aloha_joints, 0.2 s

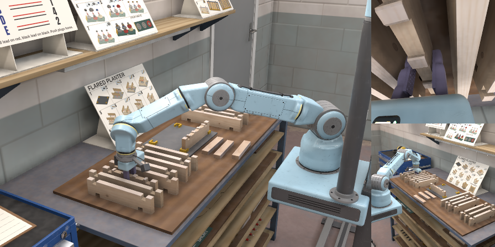R joints -37 68 4 47 -25 76 18, 611 431 46, 0 0 -100, 0 100 0, 25. Torso joints 579. Base. Camera -176 1446 795, 45 -81 -39, -88 -48 0
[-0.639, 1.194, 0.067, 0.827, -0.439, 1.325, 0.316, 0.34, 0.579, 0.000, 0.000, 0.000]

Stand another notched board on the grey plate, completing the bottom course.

[-0.639, 1.194, 0.067, 0.827, -0.439, 1.325, 0.317, 0.02, 0.579, 0.000, 0.000, 0.000]
